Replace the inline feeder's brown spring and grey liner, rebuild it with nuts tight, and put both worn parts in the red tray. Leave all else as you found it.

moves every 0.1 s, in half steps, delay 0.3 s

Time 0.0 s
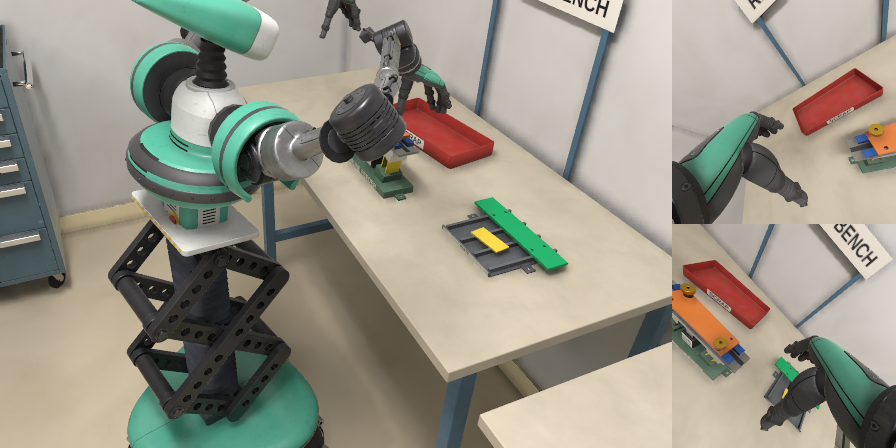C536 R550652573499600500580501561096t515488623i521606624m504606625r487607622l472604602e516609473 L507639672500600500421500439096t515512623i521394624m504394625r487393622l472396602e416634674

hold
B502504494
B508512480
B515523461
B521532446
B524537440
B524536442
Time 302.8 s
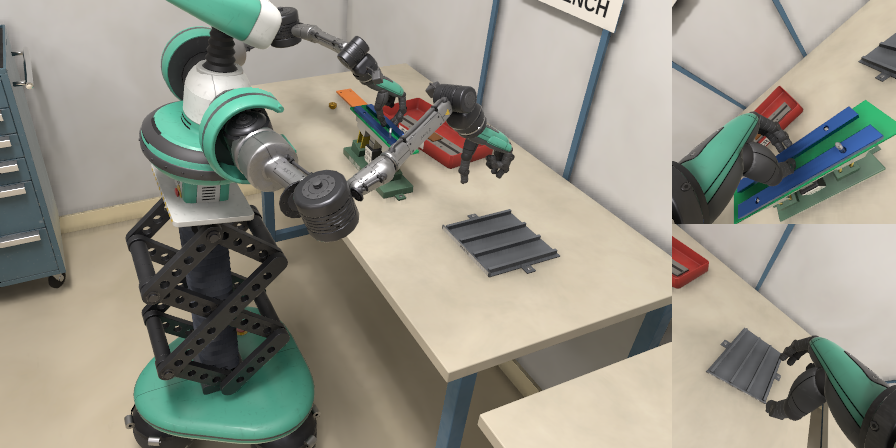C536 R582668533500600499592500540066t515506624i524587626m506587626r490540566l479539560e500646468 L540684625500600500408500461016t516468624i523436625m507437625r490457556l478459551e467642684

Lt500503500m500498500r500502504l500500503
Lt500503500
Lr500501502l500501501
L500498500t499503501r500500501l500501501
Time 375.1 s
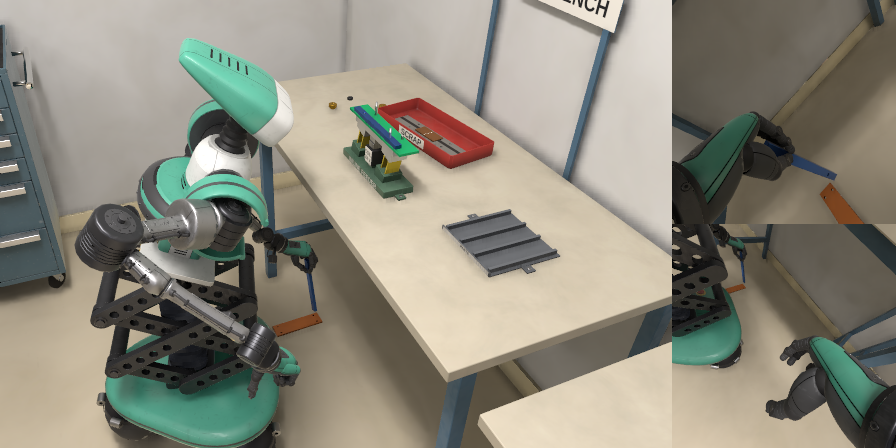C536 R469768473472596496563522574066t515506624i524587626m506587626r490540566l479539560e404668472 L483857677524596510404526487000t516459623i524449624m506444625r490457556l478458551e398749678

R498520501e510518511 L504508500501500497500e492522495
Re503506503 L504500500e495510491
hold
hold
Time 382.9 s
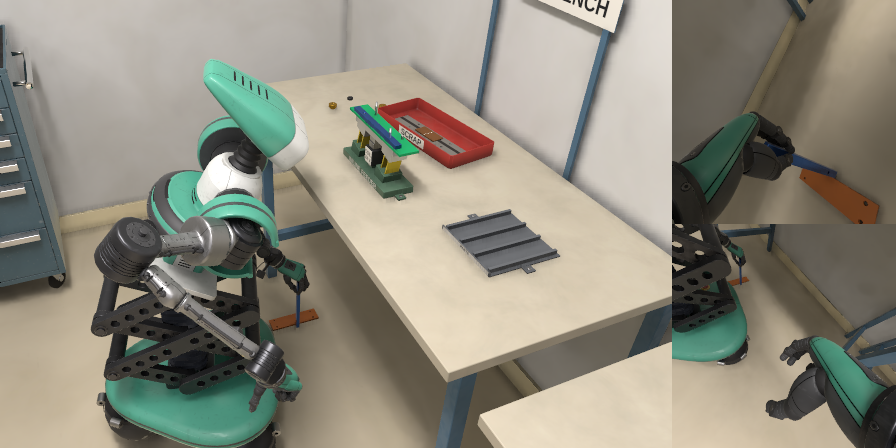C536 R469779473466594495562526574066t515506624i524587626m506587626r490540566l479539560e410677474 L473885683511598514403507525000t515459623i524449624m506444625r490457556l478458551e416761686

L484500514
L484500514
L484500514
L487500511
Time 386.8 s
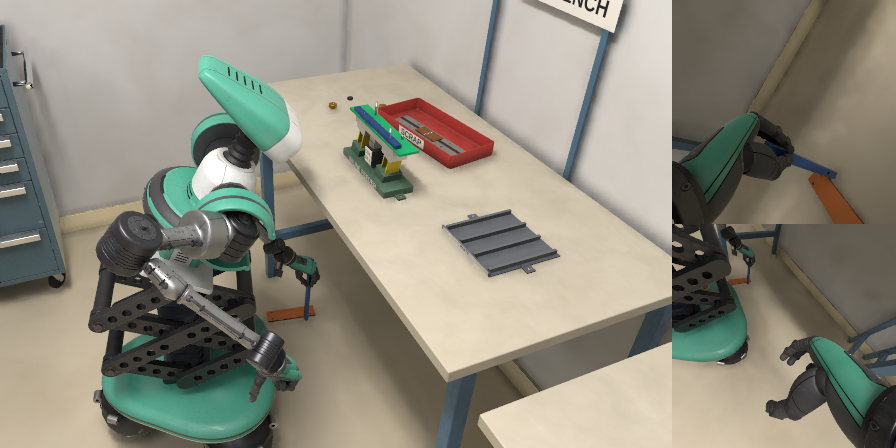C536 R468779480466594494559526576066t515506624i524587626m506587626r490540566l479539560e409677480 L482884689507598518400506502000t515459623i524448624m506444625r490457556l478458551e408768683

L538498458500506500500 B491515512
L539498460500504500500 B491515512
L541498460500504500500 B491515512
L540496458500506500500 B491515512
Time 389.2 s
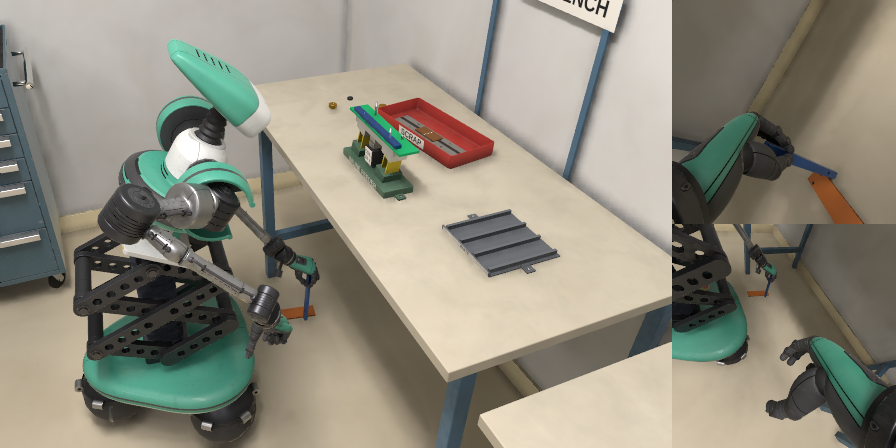C536 R461779512467594489548526584066t515506624i524587626m506587626r490540566l479539560e402677503 L482884689506598519400506502000t515459623i524448624m506444625r490457556l478458551e399776699

hold
L498504507499498498500
L495510515499494498500
L488510519499492498500
L486506520499492498500
L486502520499492498500
L486498520500490500500
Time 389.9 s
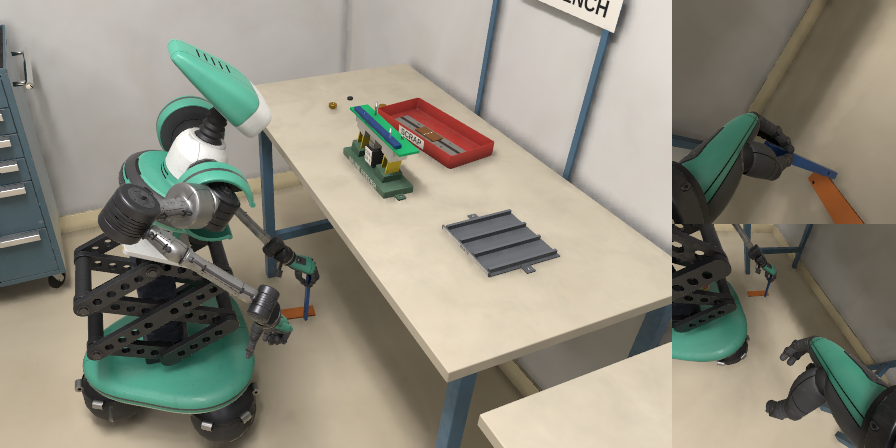C536 R461779512467594489548526584066t515506624i524587626m506587626r490540566l479539560e402677503 L482885690507598518400507500000t515459623i524448624m506444625r490457556l478458551e399777698

L484498521500490500500
L483500519500492500500
L483500519500492500500
L485498518501490502500
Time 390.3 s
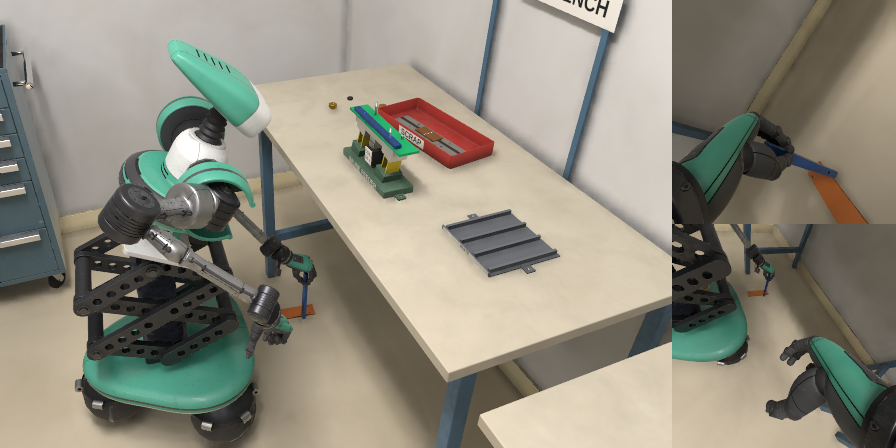C536 R461779512467594489548526584066t515506624i524587626m506587626r490540566l479539560e402677503 L479885694506598518401508493000t515459623i524448624m506444625r490457556l478458551e397777698

L483498519501490502500
L485500518500492500500
L484500521502492499500
L484498521502490499500
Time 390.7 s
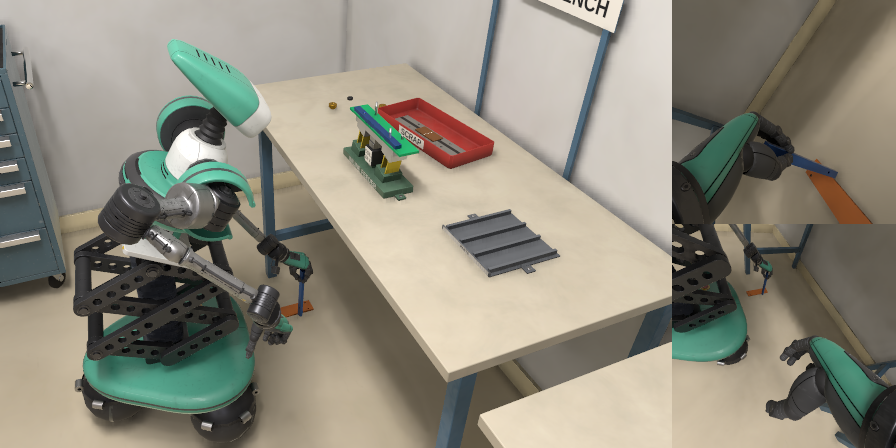C536 R461779512467594489548526584066t515506624i524587626m506587626r490540566l479539560e402677503 L475885698505598518401507487000t515459623i524448624m506444625r490457556l478458551e394776699

L483498519500490500500
L485500518500492500500
L485500518501492502500
L483498519501490502500
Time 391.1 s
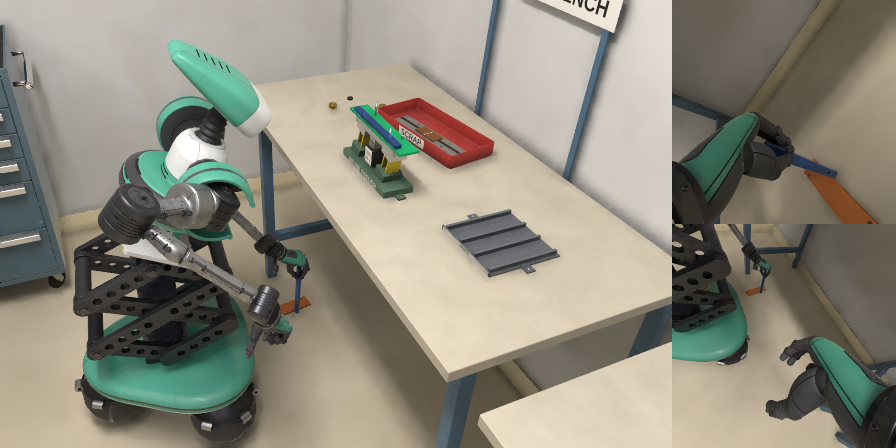C536 R461779512467594489548526584066t515506624i524587626m506587626r490540566l479539560e402677503 L472885702504598519402508481000t515459623i524448624m506444625r490457556l478458551e392776700

L483498519500490500500t501473486i498508497
L485500518500492500500
L490500512
L495498508500496500500
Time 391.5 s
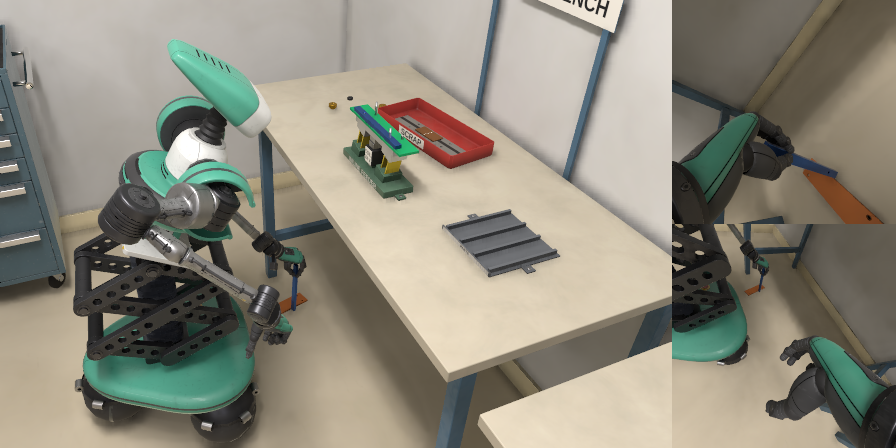C536 R461779512467594489548526584066t515506624i524587626m506587626r490540566l479539560e402677503 L469885706502598519404507474000t515459623i524448624m506444625r490457556l478458551e390775700

L497498503
hold
hold
hold
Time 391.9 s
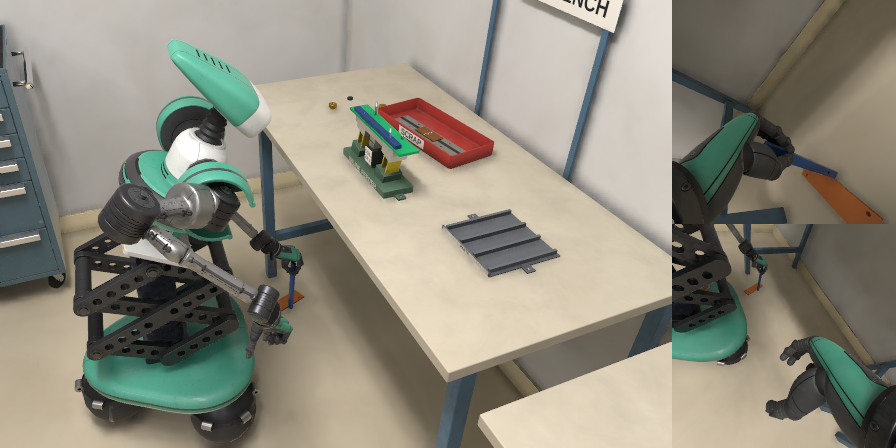C536 R461779512467594489548526584066t515506624i524587626m506587626r490540566l479539560e402677503 L467885709502598519405507470000t515459623i524448625m506443625r490457556l478458551e389775701

hold
L503498501503504501500
L503498503503508501500
L503498503500510500500
L505498502500512500500
L505498502500512500500
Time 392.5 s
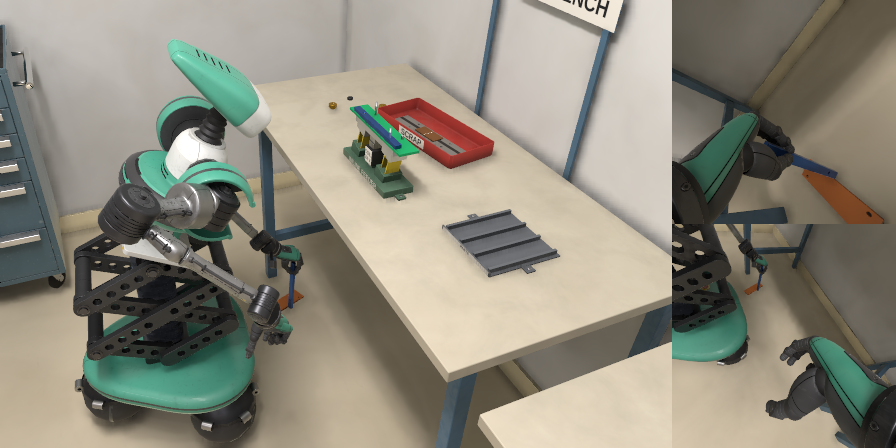C536 R461779512467594489548526584066t515506624i524587626m506587626r490540566l479539560e402677503 L467885709502598519404507471000t515459623i524448625m506443625r490457556l478458551e389775701

L505498502500512500500
L504500500500510500500
L504498500500510500500
L504498500500510500500
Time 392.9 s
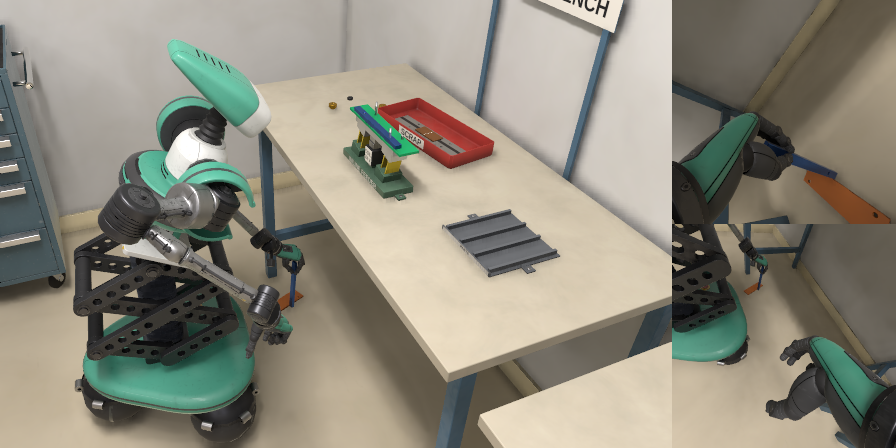C536 R461779512467594489548526584066t515506624i524587626m506587626r490540566l479539560e402677503 L468885710503598519402507479000t515459623i524448625m506443625r490457556l478458551e389774702

L504498505502510499500
L502498506502508499500
L497498510500504500500
L491498512500498500500
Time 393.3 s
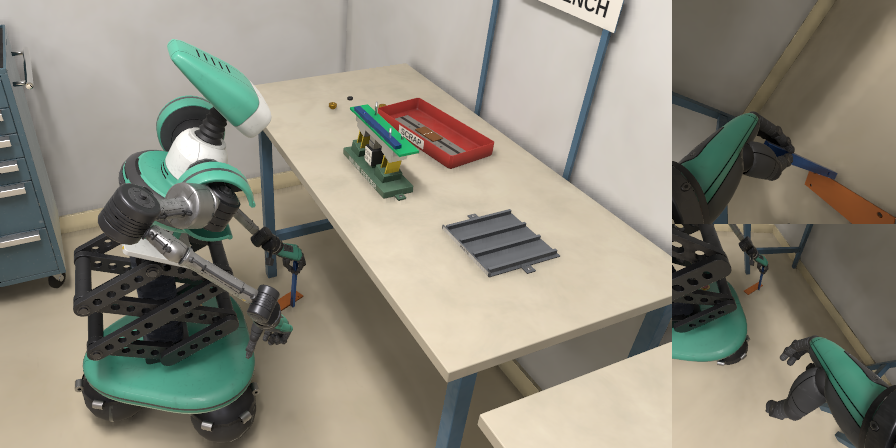C536 R461779512467594489548526584066t515506624i524587626m506587626r490540566l479539560e402677503 L469885710504598519401507487000t515459623i524448625m506443625r490457556l478458551e390774703

L486498514500492500500
L483500513500490500500
L483500513501490502500
L483500513501488502500
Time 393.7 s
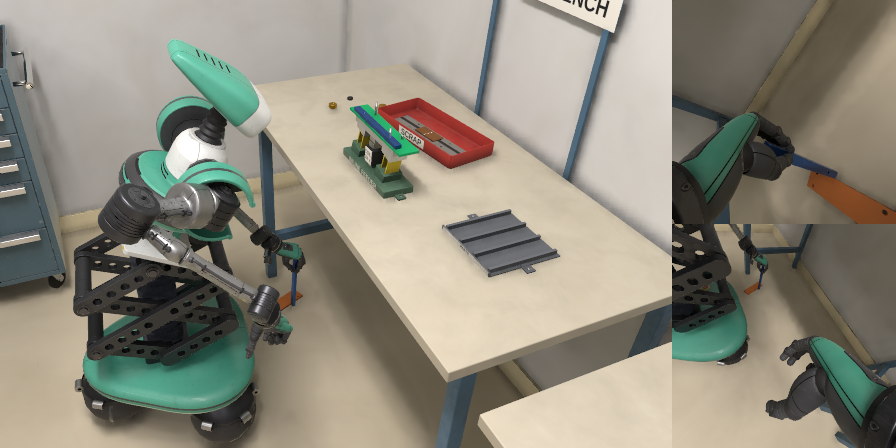C536 R461779512467594489548526584066t515506624i524587626m506587626r490540566l479539560e402677503 L468885712505598519401507488000t515459623i524448625m506443625r490457556l478458551e390773704

L484498514500488500500
L484498514500488500500
L484498514500490500500
L484500514501490502500
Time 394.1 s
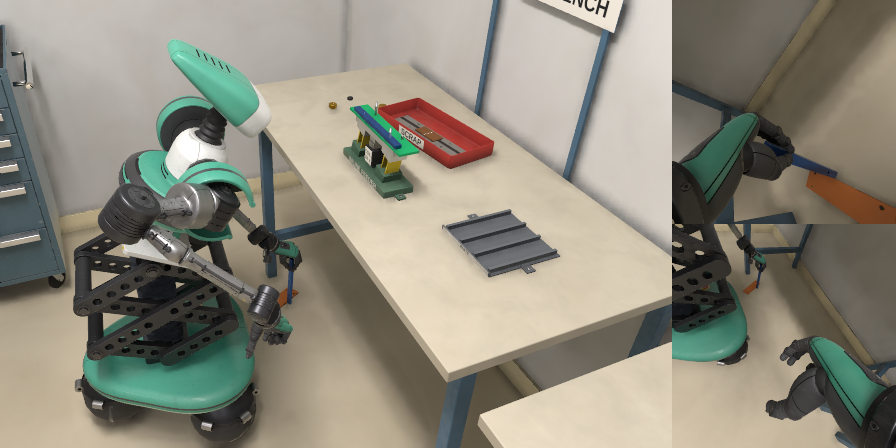C536 R461779512467594489548526584066t515506624i524587626m506587626r490540566l479539560e402677503 L464885715503598519402507480000t515459623i524448625m506443625r490457556l478458551e388773704

L484500514501488502500
L484500514500488500500
L483498513500490500500
L483498513502490499500
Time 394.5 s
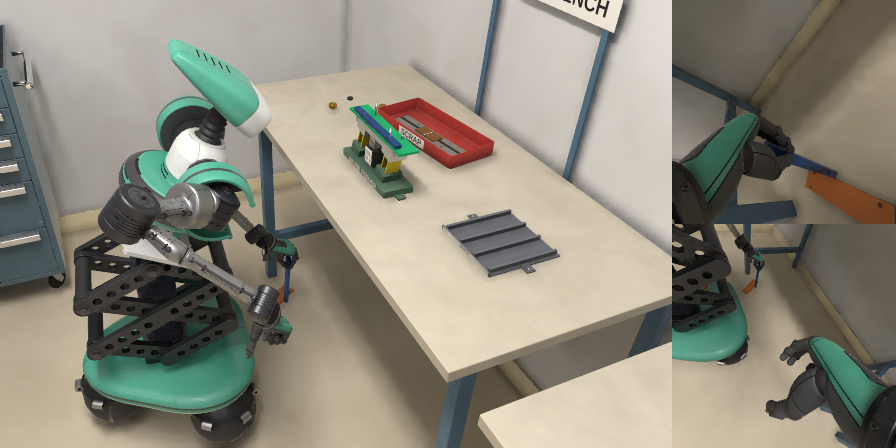C536 R461779512467594489548526584066t515506624i524587626m506587626r490540566l479539560e402677503 L461885718501598519404506473000t515459623i524448625m506443625r490457556l478458551e386773704

L485498512503490501500
L490500508501492502500
L494500507
L497500503500498500500
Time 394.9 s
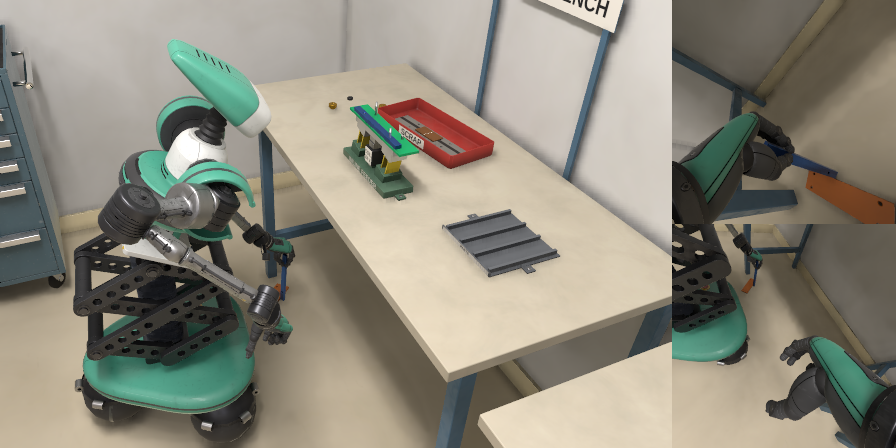C536 R461779512467594489548526584066t515506624i524587626m506587626r490540566l479539560e402677503 L458885720500598520407507465000t515459623i524448625m506443625r490457556l478458551e384772704

hold
hold
hold
hold
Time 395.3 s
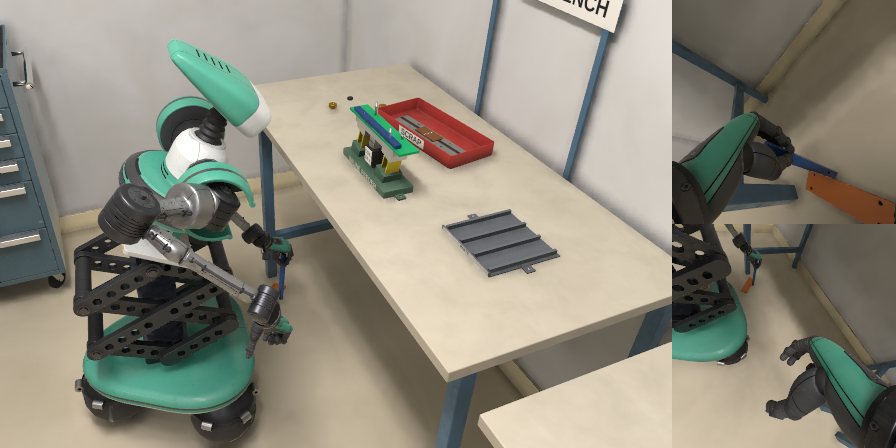C536 R461779512467594489548526584066t515506624i524587626m506587626r490540566l479539560e402677503 L457885722499598520408507462000t515459623i524448625m506443625r490457556l478458551e383772704

L497498492500496500500
L497498486500492500500
L495498481500490500500
L496498482500490500500
L493498481499490498500
L491498482499492498500
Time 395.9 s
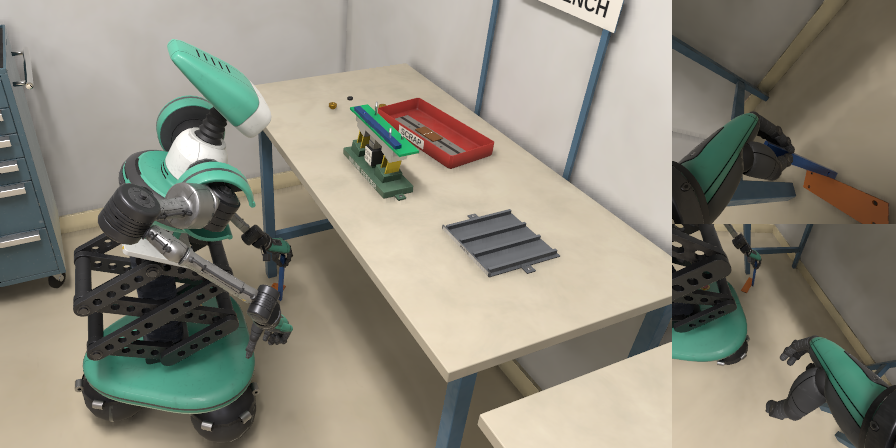C536 R461779512467594489548526584066t515506624i524587626m506587626r490540566l479539560e402677503 L456885720498598520409507459000t515459623i524448625m506443625r490457556l478458551e383772703

L482498492
L475498503500502500500
L470498511500506500500
L470500511500508500500
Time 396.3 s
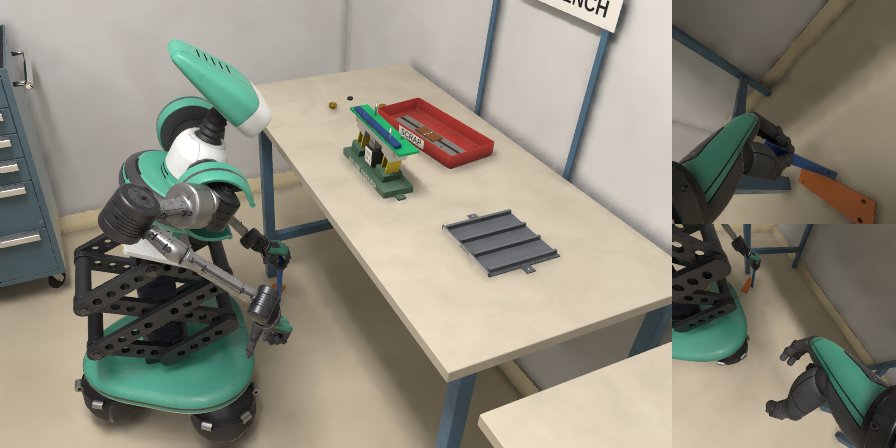C536 R461779512467594489548526584066t515506624i524587626m506587626r490540566l479539560e402677503 L454885716498598519412507453000t515459623i524448625m506443625r490457556l478458551e381773701

L471500515500508500500
L471500513501508502500
L469498515501508502500
L471498513500508500500
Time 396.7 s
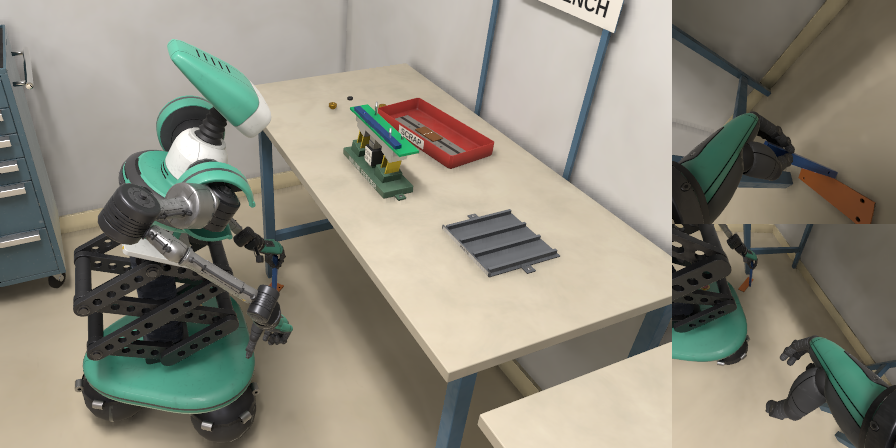C536 R461779512467594489548526584066t515506624i524587626m506587626r490540566l479539560e402677503 L449885718499598519410508457000t515459623i524448625m506443625r490457556l478458551e378771703

L470500511500506500500
L471500513500506500500e480492499
L471500513501508502500
L474500510501508502500
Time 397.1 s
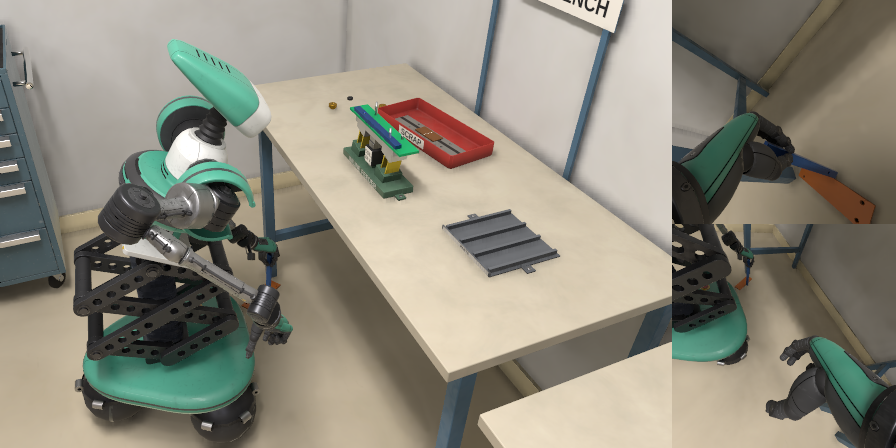C536 R461779512467594489548526584066t515506624i524587626m506587626r490540566l479539560e402677503 L443885721500598519408507462000t515459623i524448625m506443625r490457556l478458551e374769705

L482498509
L489498504500502500500
L494498502
L498500501
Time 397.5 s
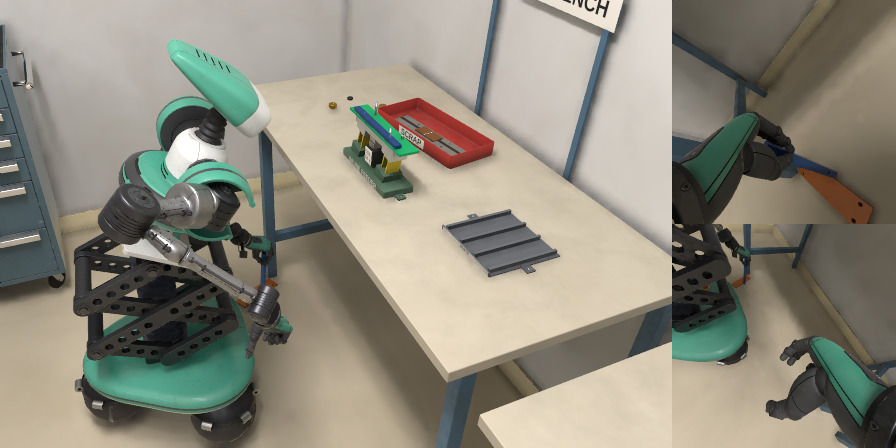C536 R461779512467594489548526584066t515506624i524587626m506587626r490540566l479539560e402677503 L437885723500598519406507467000t515459623i524448625m506443625r490457556l478458551e371767705

hold
hold
hold
L501498502500504500500
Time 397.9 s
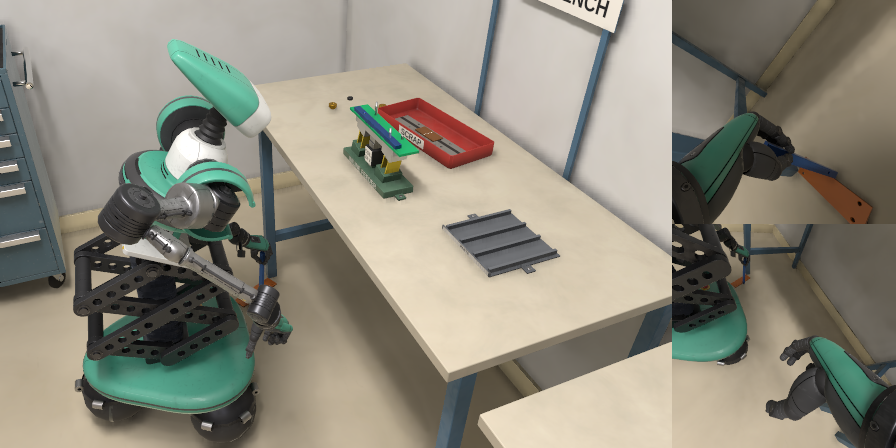C536 R461779512467594489548526584066t515506624i524587626m506587626r490540566l479539560e402677503 L436885723500598519406507467000t515459623i524448625m506443625r490457556l478458551e370767705

L503498501500508500500
L503498503500510500500
L503500501500510500500
L503500503500510500500
L503500501500510500500
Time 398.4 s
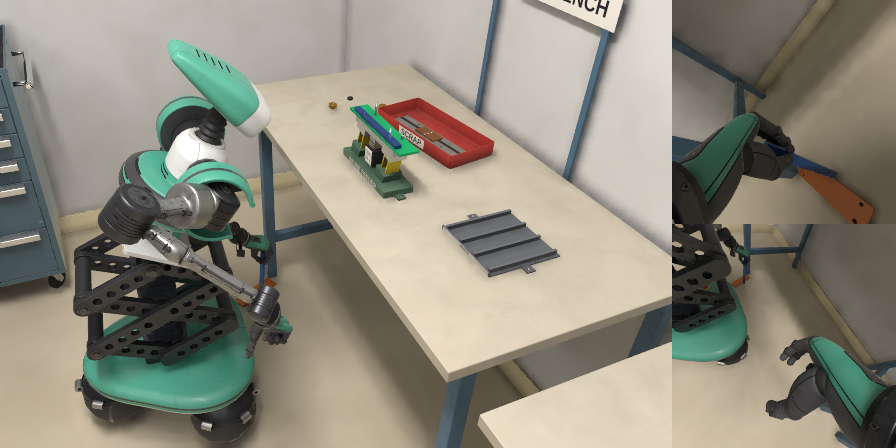C536 R461779512467594489548526584066t515506624i524587626m506587626r490540566l479539560e402677503 L437885723501598519405507471000t515459623i524448625m506443625r490457556l478458551e370767706

L505498502502510499500
L503498501500510500500
L498498507500510500500
L490500512500508500500
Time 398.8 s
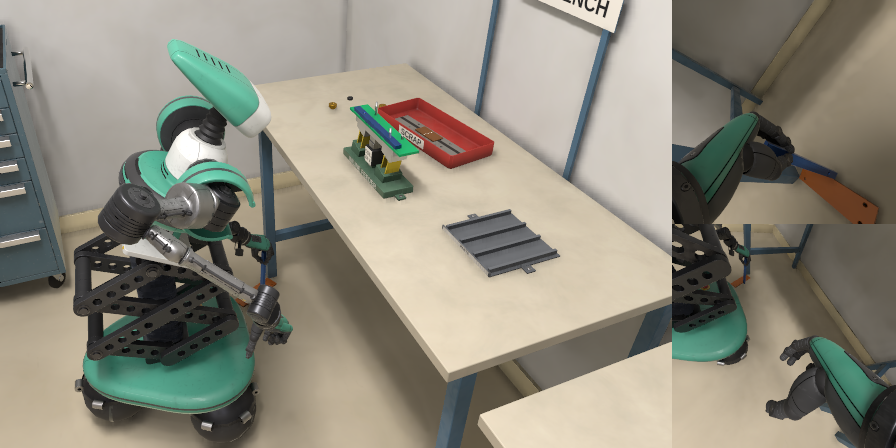C536 R461779512467594489548526584066t515506624i524587626m506587626r490540566l479539560e402677503 L437885724502598519403507478000t515459623i524448625m506443625r490457556l478458551e371766706

L483500517
L478498521500500500500
L476498522
L475500520500498500500
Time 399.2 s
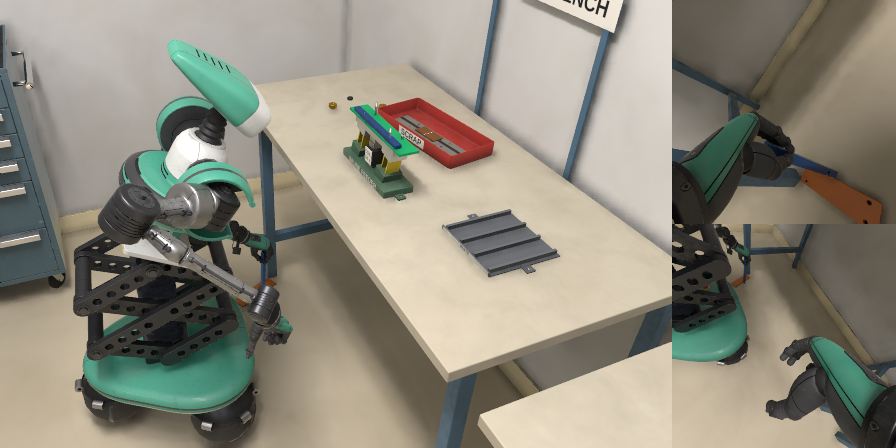C536 R461779512467594489548526584066t515506624i524587626m506587626r490540566l479539560e402677503 L436885725504598519402507484000t515459623i524448625m506443625r490457556l478458551e372766708

L476500522
L478500516
L484500514
L490500508
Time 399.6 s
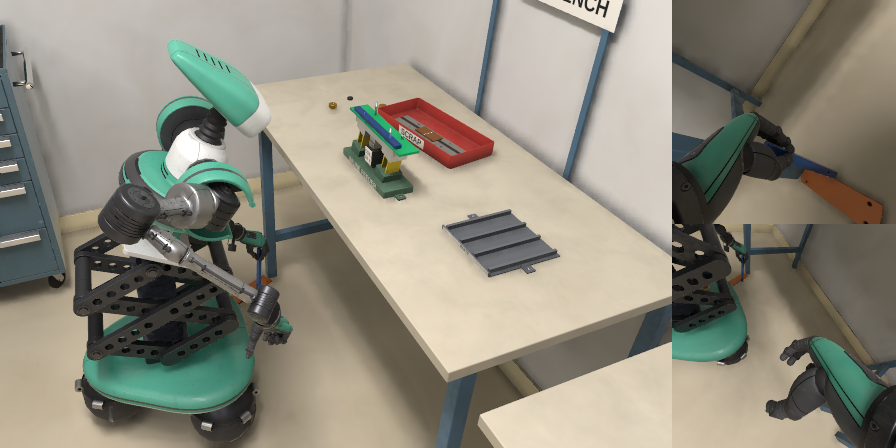C536 R461779512467594489548526584066t515506624i524587626m506587626r490540566l479539560e402677503 L432885730504598519402507483000t515459623i524448625m506443625r490457556l478458551e372764710

L496498506
L498498501501498502500
hold
hold
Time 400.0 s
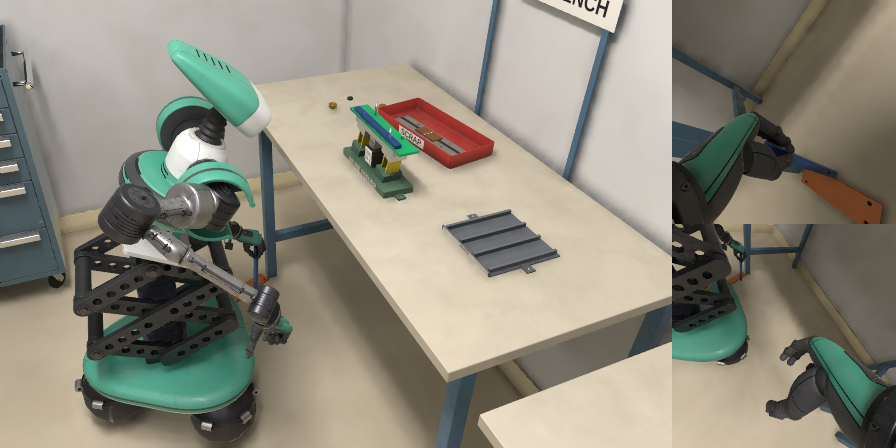C536 R461779512467594489548526584066t515506624i524587626m506587626r490540566l479539560e402677503 L429885732504598519402507483000t515459623i524448625m506443625r490457556l478458551e372762712

hold
L493500492
L485500482
L481498473
L481498473
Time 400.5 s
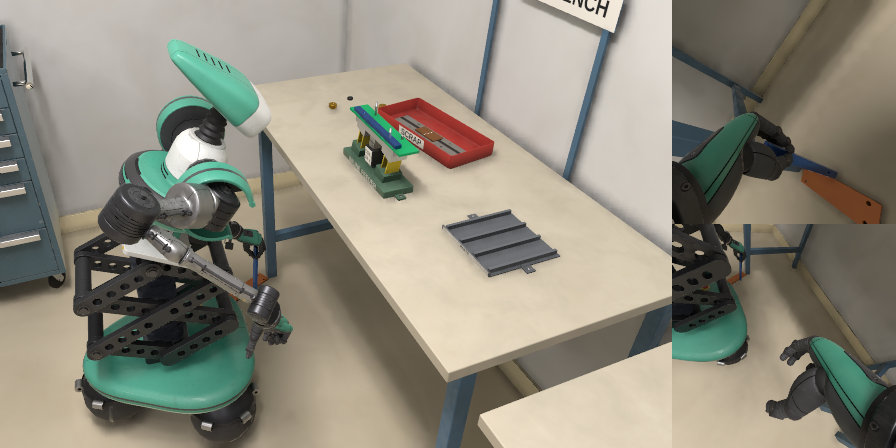C536 R461779512467594489548526584066t515506624i524587626m506587626r490540566l479539560e402677503 L429885732503598519402507482000t515459623i524448625m506443625r490457556l478458551e371762711

L481498473
L480500473502502499500
L480498473
L480498475500502500500
